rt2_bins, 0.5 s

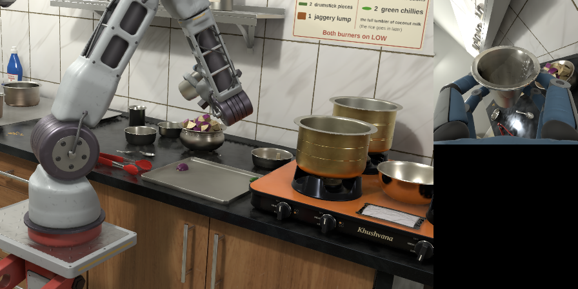R 812 -10 264, 60 79 7, 60 -39 -70, 61, tips 18 -38 146, 18 39 146, -18 36 146, -18 -36 146. Camera -476 -845 509, 83 49 -27, 53 -85 6

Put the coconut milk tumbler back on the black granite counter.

0 138 220 110 80 97 160 161 128 128 128 128 128 128 128 128 128 128 128 128
